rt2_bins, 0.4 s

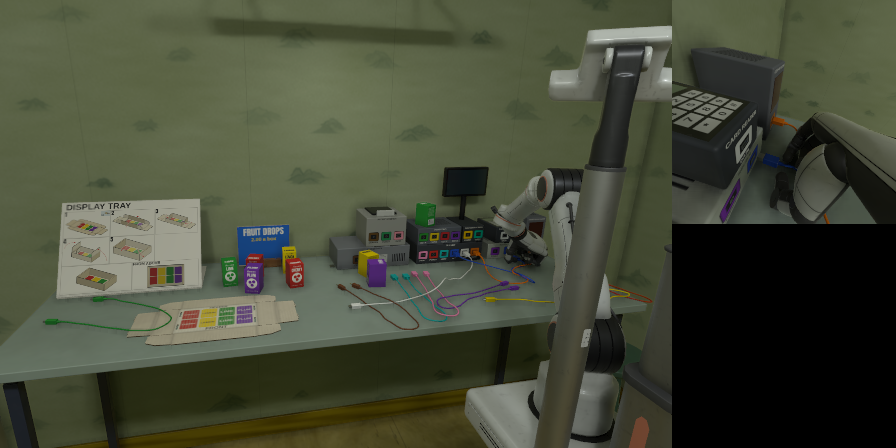R 742 -347 820, 41 -7 -91, -6 -100 5, 8, tips 24 45 155, 25 88 157, 9 61 101, -14 57 93, -31 56 80. Base. Camera -563 670 1391, 94 -21 -27, -21 -98 1

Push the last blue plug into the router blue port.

0 133 129 128 127 127 118 238 128 128 128 128 128 128 128 128 131 128 128 128 128 128 131 128 128 128
